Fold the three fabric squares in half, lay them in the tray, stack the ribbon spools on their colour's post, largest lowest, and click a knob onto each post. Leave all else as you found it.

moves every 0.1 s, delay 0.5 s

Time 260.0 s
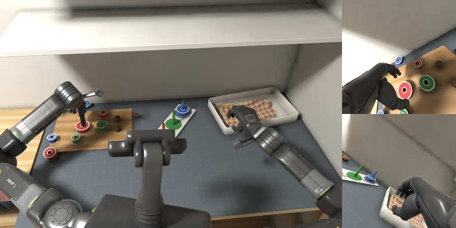C542 R561687447481579558476439575030t515524624i521569625m504569625r487570622l472572609e621680337 L409696461501600500530500404069t515495624i524411626m506411625r490460566l479461560e364672382

hold
L501498499
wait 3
L501503499
L501507499
L501513499
L500516499
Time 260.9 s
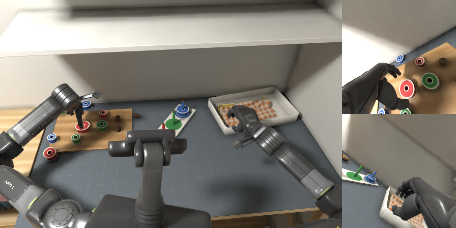C542 R561687447481579558476439575030t515524624i521569625m504569625r487570622l472572609e621680337 L408697461500600500530500405069t515495624i524411626m506411625r490460566l479461560e364672381

L501519499
L501519499500500501500
L501514499
L500510499
L500504499
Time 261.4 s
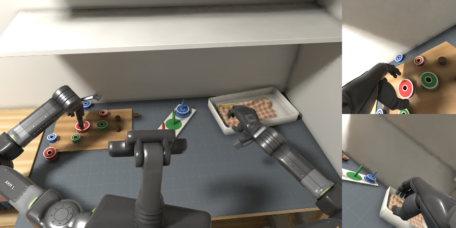C542 R561687447481579558476439575030t515524624i521569625m504569625r487570622l472572609e621680337 L408700461500600500530500405069t515495624i524411626m506411625r490460566l479461560e363674380

hold
hold
Lt500497500i500502500m500503500
Lt500495500i500504500m500505500
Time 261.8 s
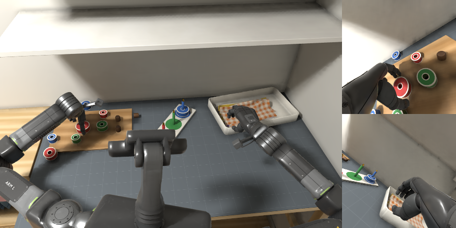C542 R561687447481579558476439575030t515524624i521569625m504569625r487570622l472572609e621680337 L408707461499600500530500405069t515495624i524411626m506411625r490460566l479461560e363675380

Lm500505500
Lt500496500i500504500m500505500
Lt500496500i500505500m500505500
Lt500496500m500505500
Lt500496500i500505500m500505500
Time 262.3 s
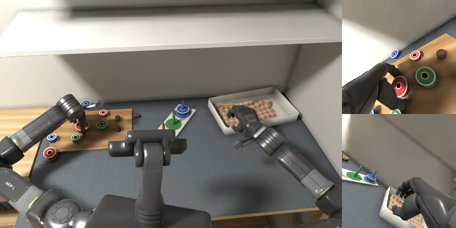C542 R561687447481579558476439575030t515524624i521569625m504569625r487570622l472572609e621680337 L408708461499600500530500405064t515493624i524413626m506414625r490460566l479461560e363675380

Lt500501500i500505500m501500500
Li500505500m500499500
Lt500495500i499501500m500503500
Lt500486499i499503499m500506499r500500498l500499498
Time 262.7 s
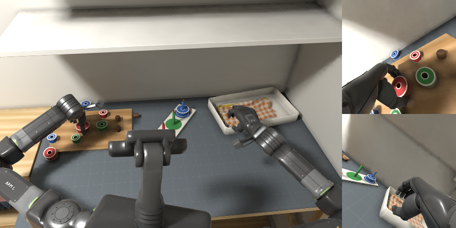C542 R561687447481579558476439575030t515524624i521569625m504569625r487570622l472572609e621680337 L408708461499600500530500405054t515488624i524419626m506419625r490460566l479461560e363675380

Lt501480498i499506499m500509498r500500497l501500497
Li499508499r500500497l501499497
Lt501482498i499510499m500510498r500500497l501499497
Lr500500497
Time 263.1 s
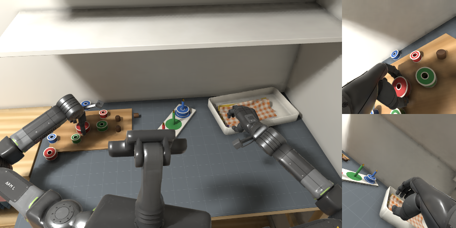C542 R561687447481579558476439575030t515524624i521569625m504569625r487570622l472572609e621680337 L408708461499600500530500405053t515490625i524422626m506420626r490460566l479461560e363675380

Lt501482497r500500497l500500498
Lt501481497i499509499r500500497l500500498
hold
Lr500499498l500499498
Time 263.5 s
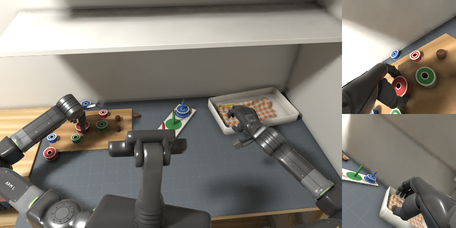C542 R561687447481579558476439575030t515524624i521569625m504569625r487570622l472572609e621680337 L408708461499600500530500405050t515487625i524422625m506421626r490460562l479460556e363675380

hold
L500494499
L500486499r499499499l500499499
L502473499
L505462498
L514458497500502500500r500499499
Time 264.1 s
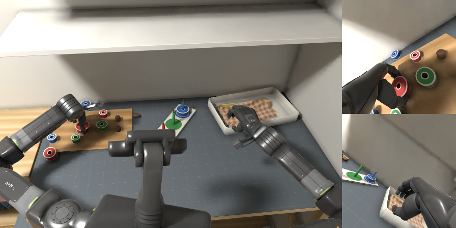C542 R561687447481579558476439575030t515524624i521569625m504569625r487570622l472572609e621680337 L408708461499600500530500405050t515487625i524422626m506421626r490459558l479459552e363675380

L527463495500503500500e513488518
L538472493500505499500e516486520
L544479493501505499500
L546483492500506500500
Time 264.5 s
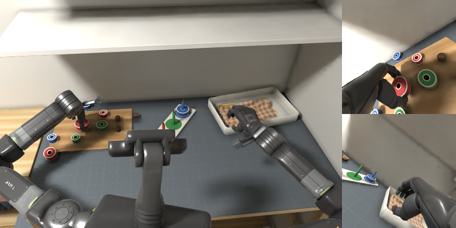C542 R561687447481579558476439575030t515524624i521569625m504569625r487570622l472572609e621680337 L409700460500600500530500405050t515487625i524422626m506421626r490458557l478458551e364674381

L547487492500506500500
L548489492500506500500
L548492491500506500500
L548493491500505500500e527491523
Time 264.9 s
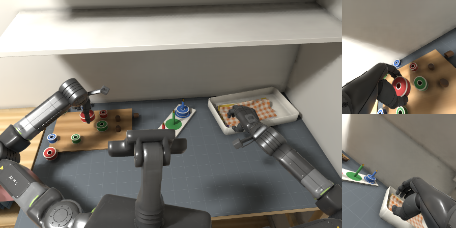C542 R561687447481579558476439575030t515524624i521569625m504569625r487570622l472572609e621679337 L421689459500600500525500403050t515487625i524422626m506421626r490458556l478458551e369669388

L548493491500505499500e529490522
L548494491500505499500e530491521
L548494491500506500500e531492520
L548496492500505500500
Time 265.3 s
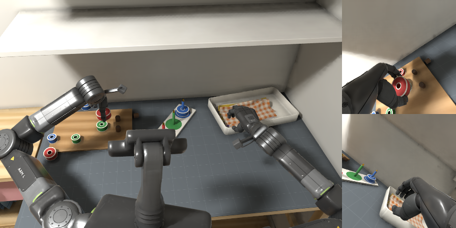C542 R561688447481579558476439575030t515524624i521569625m504569625r487570622l472572609e621679337 L439685456500600500517500402050t515487625i524422626m506421626r490458556l478458551e378667397

L548496493500505500500
L548498494500505500500
L548498495501506500500
L548501496501506499500
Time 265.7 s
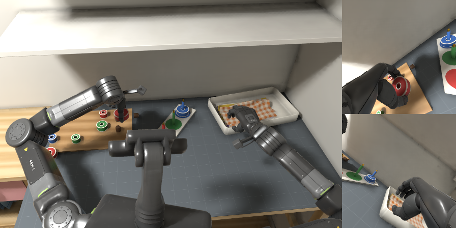C542 R561687447481579558476439575030t515524624i521569625m504569625r487570622l472572609e621679337 L457683453500600500511500401050t515487625i524422626m506421626r490458556l478458551e389663405

L548505497500506499500e537497512
L541507498500505499500
L531505499500504500500
L518503499
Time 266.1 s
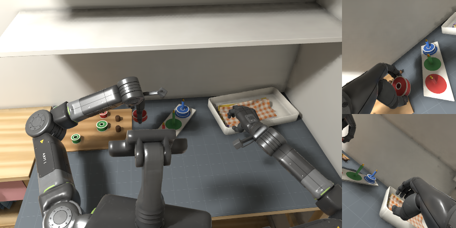C542 R561687447481579558476439575030t515524624i521569625m504569625r487570622l472572609e621679337 L475682450500600500504500400050t515487625i524422626m506421626r490458556l478458551e403661412

hold
hold
hold
L499499499
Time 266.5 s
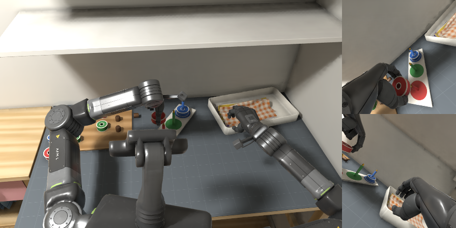C542 R561688447481579558476439575030t515524624i521569625m504569625r487570622l472572609e621680337 L492685450500600500497500400050t515487625i524422626m506421626r490458556l478458551e415660415

hold
L499500499
L499502499500501500500
L499504499
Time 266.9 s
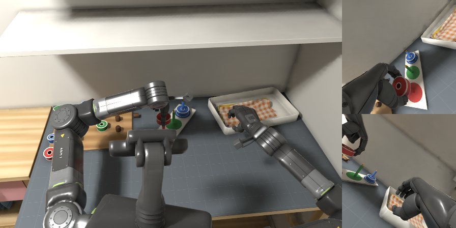C542 R561687447481579558476439575030t515524624i521569625m504569625r487570622l472572609e621680337 L494685450500600500496500400050t515487625i524422626m506421626r490458556l478458551e417660416

L499505499
L499506500
L499506499
L499506499
L499505499
L499505500
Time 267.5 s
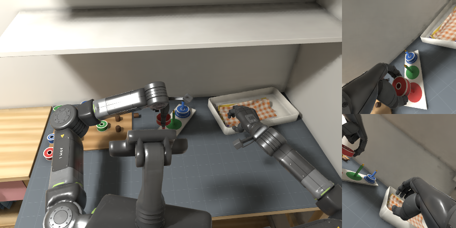C542 R561687447481579558476439575030t515524624i521569625m504569625r487570622l472572609e621680337 L494686450500600500496500400050t515487625i524422626m506421626r490458556l478458551e417661416

L498505499
L498506499
L499506499
L499506499
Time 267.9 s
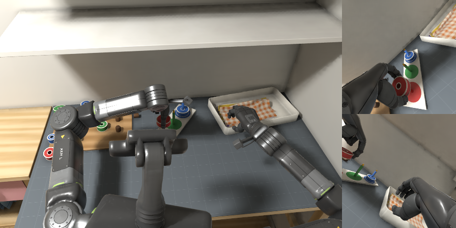C542 R561687447481579558476439575030t515524624i521569625m504569625r487570622l472572609e621680337 L494689450500600500495500400050t515487625i524422626m506421626r490458556l478458551e416663416

L499505499
L499505499
L499505500
L499506500
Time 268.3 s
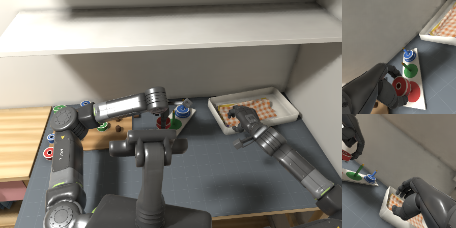C542 R561687447481579558476439575030t515524624i521569625m504569625r487570622l472572609e621680337 L494692450500600500496500400050t515487625i524422626m506421626r490458556l478458551e416664416

L499505499
L499505499
L499505499
L499506499
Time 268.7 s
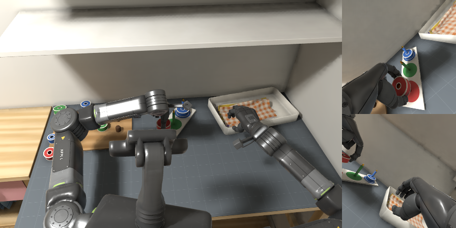C542 R561687447481579558476439575030t515524624i521569625m504569625r487570622l472572609e621680337 L494694450500600500496500400050t515487625i524422626m506421626r490458556l478458551e416665416

L499506499
L499505499
L498505500e499500499
L499505500
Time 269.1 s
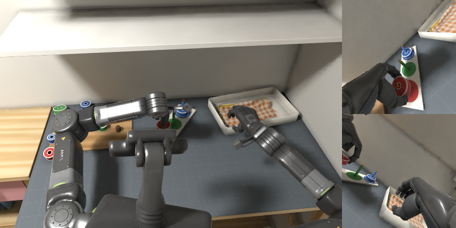C542 R561687447481579558476439575030t515524624i521569625m504569625r487570622l472572609e621680337 L494696450500600500496500400050t515487625i524422626m506421626r490458556l478458551e415667417

L499505499
L499506499
L499506499
L499506499
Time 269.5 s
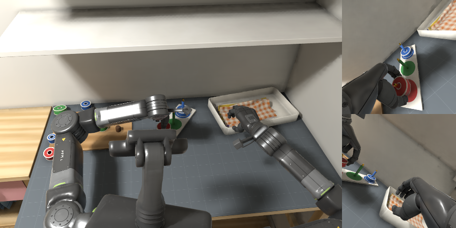C542 R561687447481579558476439575030t515524624i521569625m504569625r487570622l472572609e621680337 L494699450500600500496500400050t515487625i524422626m506421626r490458556l478458551e415668417

L499505499
L499505499
L499505499
L499506499
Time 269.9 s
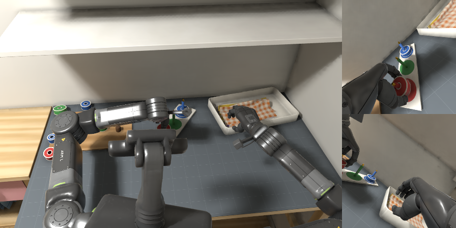C542 R561688447481579558476439575030t515524624i521569625m504569625r487570622l472572609e621679337 L494701450500600500496500400050t515487625i524422626m506421626r490458556l478458551e415669416

L499506500t500482497i500508499m499510498
L499506500
L499505499
L499504499
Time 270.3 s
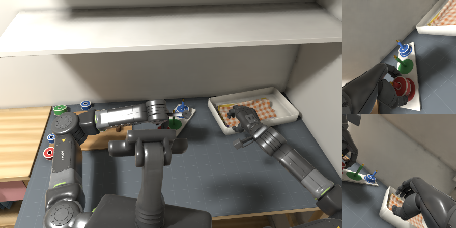C542 R561687447481579558476439575030t515524624i521569625m504569625r487570622l472572609e621679337 L494704450500600500495500400050t515487625i524422626m506421626r490458556l478458551e414670416

L499502499
hold
hold
hold
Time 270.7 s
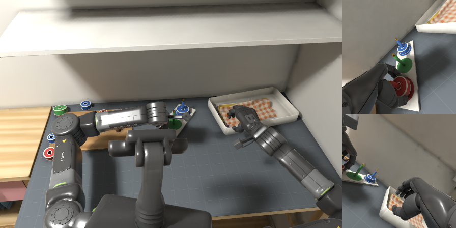C542 R561687447481579558476439575030t515524624i521569625m504569625r487570622l472572609e621679337 L494707450500600500496500400050t515487624i524422626m506421626r490458556l478458551e414672416

hold
L498499500
hold
hold
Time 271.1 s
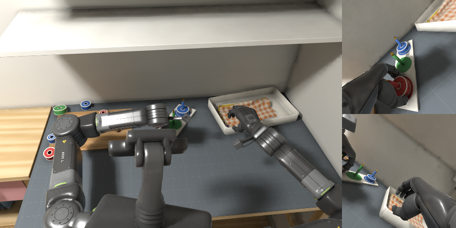C542 R561687447481579558476439575030t515524624i521569625m504569625r487570622l472572609e621679337 L494708450500600500495500400050t515487624i525422626m505421626r490458556l478458551e414672416

hold
Lt500491499i500504500m500505499
Lt501500500i500500501m500501500
Lt500501500i500499500m500499500
L499500499t500501500i500498500m500498500
Lt500501500i500498499m500498500
Lt500502500i500497500m500497500
Lt500508500i499491500m500491500r500501502l501502502
Lt500507500i499491500m500489500r500502506l501502503
Lt500504500m501490500l500502506
Lm501493499
Lr500500502l500500503
